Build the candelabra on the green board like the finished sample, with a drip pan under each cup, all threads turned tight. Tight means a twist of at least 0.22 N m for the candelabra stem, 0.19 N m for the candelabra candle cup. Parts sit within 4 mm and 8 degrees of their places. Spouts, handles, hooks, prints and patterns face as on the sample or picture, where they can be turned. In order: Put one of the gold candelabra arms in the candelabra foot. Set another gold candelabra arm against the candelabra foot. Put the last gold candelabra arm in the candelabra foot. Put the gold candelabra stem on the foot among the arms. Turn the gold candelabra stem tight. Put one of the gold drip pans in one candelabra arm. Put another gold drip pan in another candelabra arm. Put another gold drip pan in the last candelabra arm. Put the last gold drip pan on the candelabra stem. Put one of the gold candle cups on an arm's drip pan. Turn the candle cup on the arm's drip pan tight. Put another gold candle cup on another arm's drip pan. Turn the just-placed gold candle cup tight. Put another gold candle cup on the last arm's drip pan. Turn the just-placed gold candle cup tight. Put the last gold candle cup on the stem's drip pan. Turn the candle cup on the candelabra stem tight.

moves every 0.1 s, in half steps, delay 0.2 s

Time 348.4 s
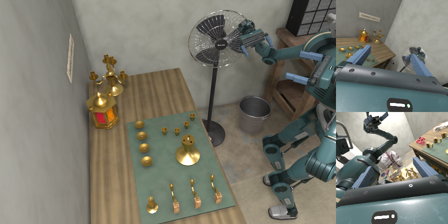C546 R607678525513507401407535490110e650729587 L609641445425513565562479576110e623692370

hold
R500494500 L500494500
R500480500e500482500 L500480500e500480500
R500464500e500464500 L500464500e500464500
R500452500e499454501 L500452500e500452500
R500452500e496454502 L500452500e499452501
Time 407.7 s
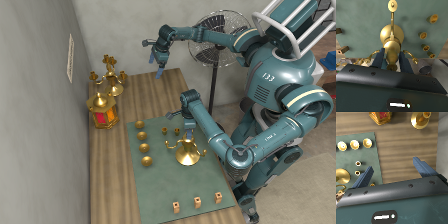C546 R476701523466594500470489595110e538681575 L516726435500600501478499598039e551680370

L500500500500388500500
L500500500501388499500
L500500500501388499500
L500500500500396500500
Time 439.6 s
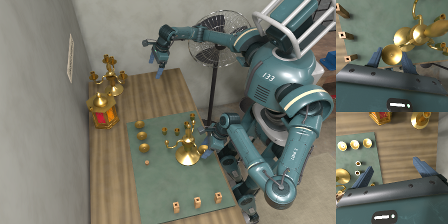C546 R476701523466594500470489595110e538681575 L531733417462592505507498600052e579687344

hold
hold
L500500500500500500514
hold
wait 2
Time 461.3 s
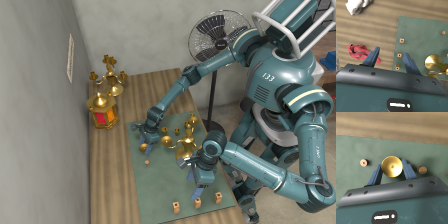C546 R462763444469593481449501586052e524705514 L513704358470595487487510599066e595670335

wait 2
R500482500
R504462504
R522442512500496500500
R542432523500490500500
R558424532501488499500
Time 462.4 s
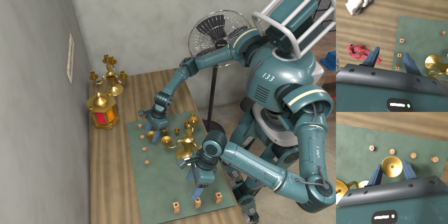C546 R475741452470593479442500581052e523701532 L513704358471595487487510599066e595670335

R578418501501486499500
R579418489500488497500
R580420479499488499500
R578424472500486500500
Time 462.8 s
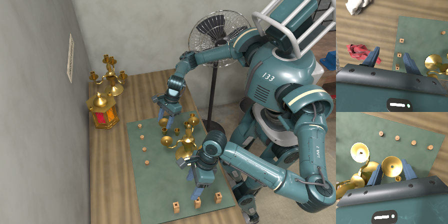C546 R492724454473593476434500575052e521696536 L513704358471595487487510599066e595670335

R571428471500486500500e478448471
R556444475499490499500e481448477
R538462483500494497500e487458485
R519482491
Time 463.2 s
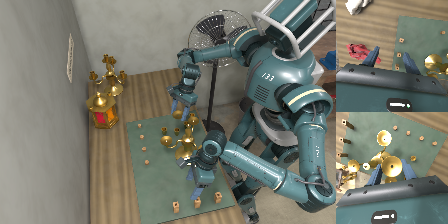C546 R506710449475593473428500569052e518690532 L513704358471595487487510599066e595670335

R506494497
hold
hold
R504500484499500501500
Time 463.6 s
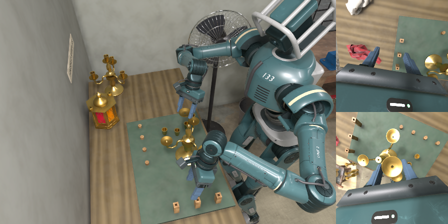C546 R511705447477593473426501567052e516685530 L513704358470595487487510599066e595670335

R509502467
R514506453500500503500
R515510449
R511512459
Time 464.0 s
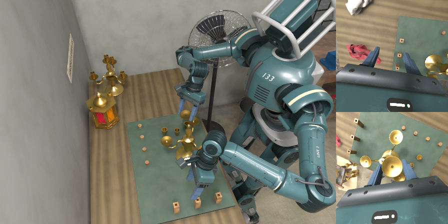C546 R513705441476593472426501567052e516684524 L513704358471595487487510599066e595670335

R508514477
R503510491
hold
hold
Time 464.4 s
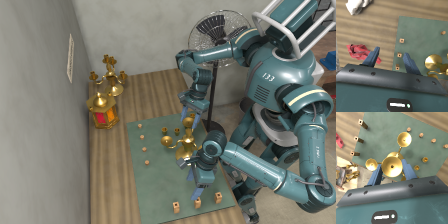C546 R515708435475593472426500567052e516685519 L513704358471595487487510599066e595670335

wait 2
R501502501
R501506501
R500510500
R500510500
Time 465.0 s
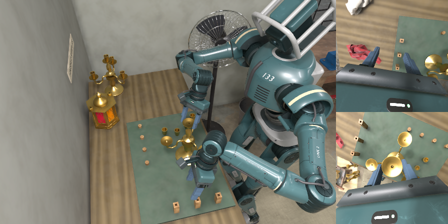C546 R515708435475593472426500567052e516685519 L513704358470595487487510599066e595670335

R500510500
R500510500
R500510500
R500510500
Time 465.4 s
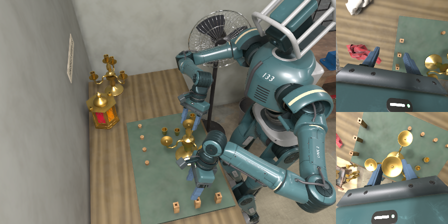C546 R515711435475593472426500567052e516687519 L513704358470595487487510599066e595670335

R500512500
R500510500
R500500500
hold
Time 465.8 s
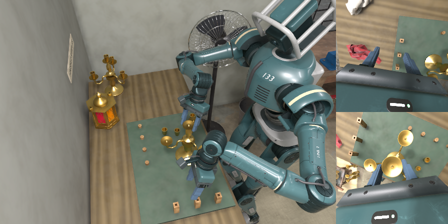C546 R515712435475593472426501567052e517687519 L513704358470595487487510599066e595670335

hold
hold
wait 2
R500500500500500500514
hold
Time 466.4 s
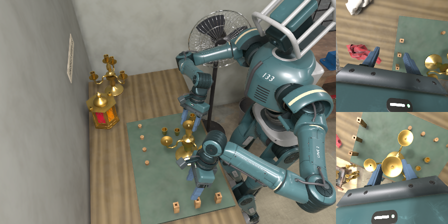C546 R515712435475593472426500567052e517687519 L513704358471595487487510599066e595670335

hold
hold
hold
hold
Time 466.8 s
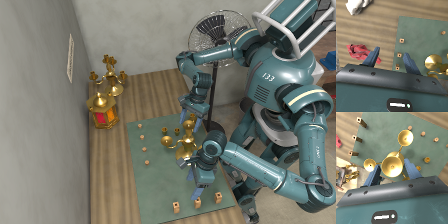C546 R515712435475593472426500567066e517687519 L513704358470595487487510599066e595670335

R499478501500498500500
R497458503503494500500
R489452515507484501500
R476460532513474504500e491444524
R457482552517464502500e495454550
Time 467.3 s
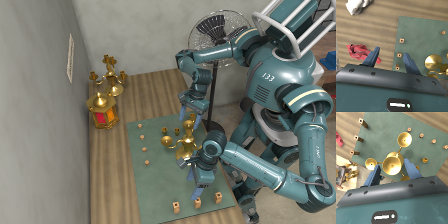C546 R514705436477593473422499563066e516683519 L513704358470595487487510599066e595670335

R443504570520458502481e501476564
R436526577521452501500e507500566
R436538577520450499500
R440548573520450499500
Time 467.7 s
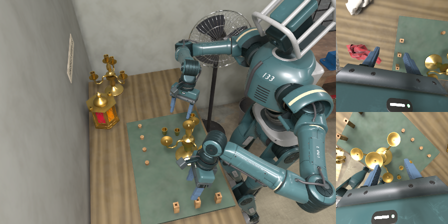C546 R503705450482596480407490536056e515677531 L513704358471595487487510599066e595670335

R446558570518450501500
R454570561517450499500
R462580549517450497500
R474592536515450495500
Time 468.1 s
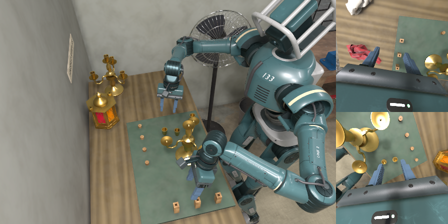C546 R491717465489599488401489498047e518680541 L513704358470595487487510599066e595670335

R484600523514448494500
R493602513514448494500
R500596506511452494500
R503574503507462496500
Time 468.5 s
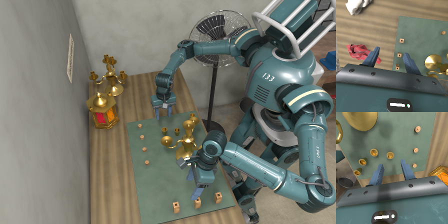C546 R487738470497600496408496460047e519686541 L513704358470595487487510599066e595670335

R501550501506474497500
R500524500
hold
R500500500500500500500
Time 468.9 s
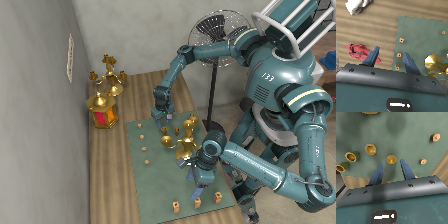C546 R487750471501600500418501442047e519690538 L513704358471595487487510599066e595670335

hold
R501502499
R503512497
R503528497
R501542499
R501546501
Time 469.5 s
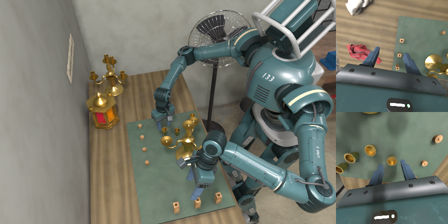C546 R488752471501600500418501442047e520691538 L513704358470595487487510599066e595670335

R500538500
R500526500
R500512500
hold
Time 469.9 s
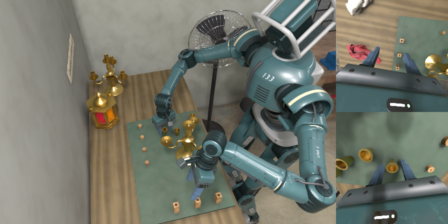C546 R488761470501600500418501443047e521695536 L513704358470595487487510599066e595670335

hold
R500500500500500500470
hold
hold
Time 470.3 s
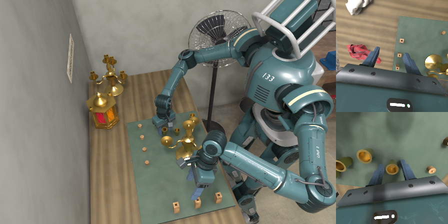C546 R488762470501600500418501442047e521695536 L513704358470595487487510599066e595670335

hold
hold
hold
hold
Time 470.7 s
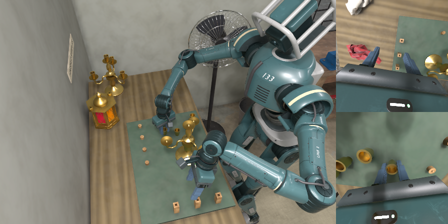C546 R488762470501600500418501442027e521695536 L513704358470595487487510599066e595670335

hold
R500482500500494500500
R499460499500484500500
R498438493500466500500
R501428487499450499500
R501426479499442499500
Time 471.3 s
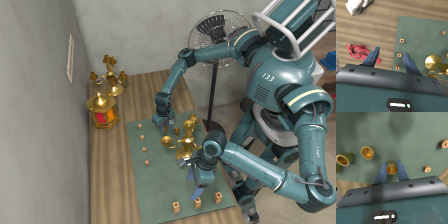C546 R488754470501600500427501432027e520692537 L513704358471595487487510599066e595670335

R503428470501440499500
R504432460501440499500
R504438455500440500500
R504444449500440500500
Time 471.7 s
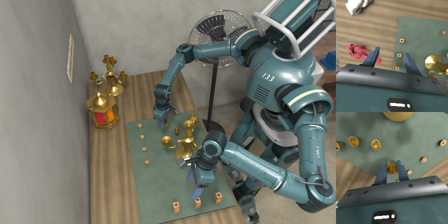C546 R488739464502600500463501407027e517684532 L513704358471595487487510599066e595670335

R504448443500442500500
R505450439499442499500
R506452438499440499500
R505454436499440501500
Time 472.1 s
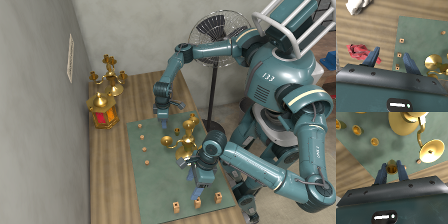C546 R489727452502600500507500400027e515677522 L513704358471595487487510599066e595670335

R505458436499440501500
R505464436500442500500
R505472436500446500500
R504490452500458500500
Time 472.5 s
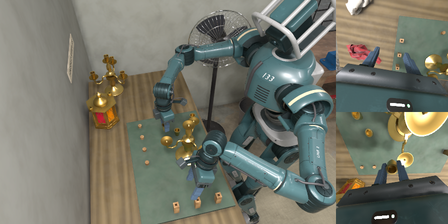C546 R491718438502600500549499413027e515671508 L513704358471595487487510599066e595670335

R502506472499470501500
R501510490497484500500
hold
R500500500500500500500
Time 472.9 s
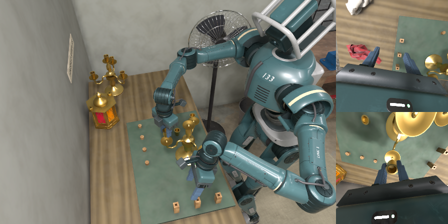C546 R491717431502600500568499427027e517670501 L513704358471595487487510599066e595670335

hold
R500502500
R500512500
R499522499501500499500
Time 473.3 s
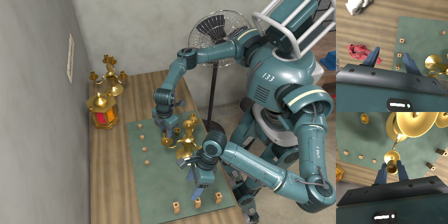C546 R492718431502600500569499427027e517671500 L513704358470595487487510599066e595670335

R499526499
R500522500
R501512501
hold
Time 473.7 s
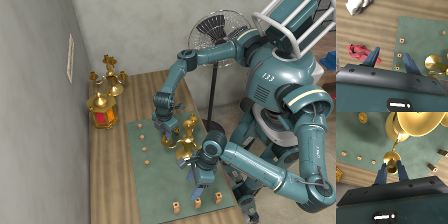C546 R491723430503600501569499427027e517673500 L513704358471595487487510599066e595670335

R500500500
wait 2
R500502500
R500504500
R500506500
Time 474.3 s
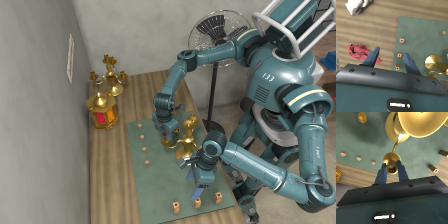C546 R491723431502600501569499427027e517673500 L513704358471595487487510599066e595670335

R500508500
R500510500
R499510501
R499510501
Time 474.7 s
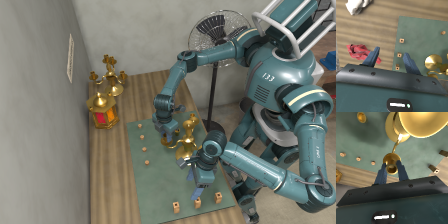C546 R491725430502600501568499427027e517674500 L513704358471595487487510599066e595670335

R500508500
R500500500500500500500
hold
hold
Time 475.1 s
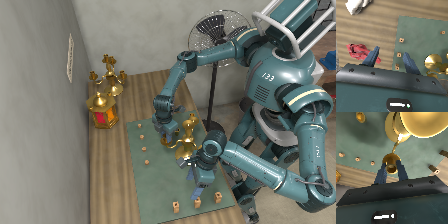C546 R491726431503600501568498427027e517675500 L513704358470595487487510599066e595670335

hold
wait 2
R500500500501508501500
R499500501501546501500
R499502501501588501500
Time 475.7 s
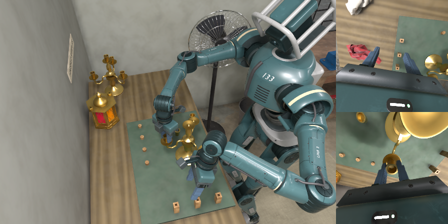C546 R491726431503600501567499426027e517675500 L513704358470595487487510599066e595670335

R499502501501608501500
R500502500501610501500
R500502500503610503500
R500502500503612503500
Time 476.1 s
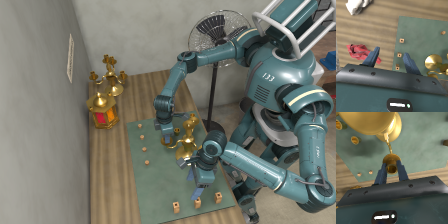C546 R491726431503600501511500401027e517675500 L513704358470595487487510599066e595670335

R500502500501612501500
R500502500501606501500
R500502500501580501500
R500502500501554501500
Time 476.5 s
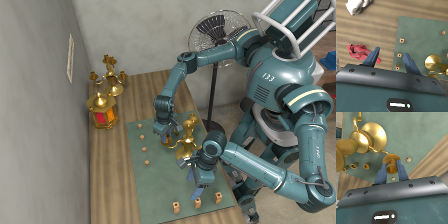C546 R491726431503600501435502424027e517676500 L513704358470595487487510599066e595670335

R500502500501540501500
R500502500501536501500
R500502500501536501500
R500502500501536501500
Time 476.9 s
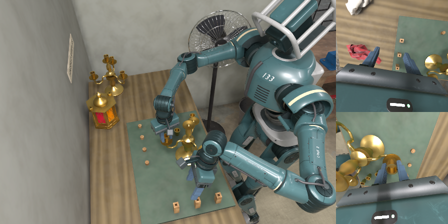C546 R491726431503600501410503457027e517676500 L513704358470595487487510599066e595670335

R500502500501536501500
R500500500500490500500
hold
hold
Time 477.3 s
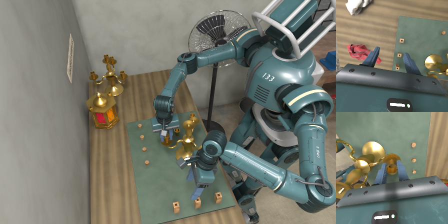C546 R491726431503600501402503479027e517676500 L513704358470595487487510599066e595670335

hold
hold
R500500500500498500512
hold
R500500500500500500500
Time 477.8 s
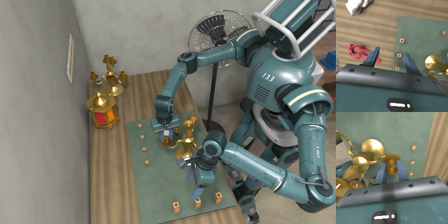C546 R491726431503600501405503468029e517676500 L513704358470595487487510599066e595670335

hold
hold
hold
R500500500500454500500
R500500500497408500500
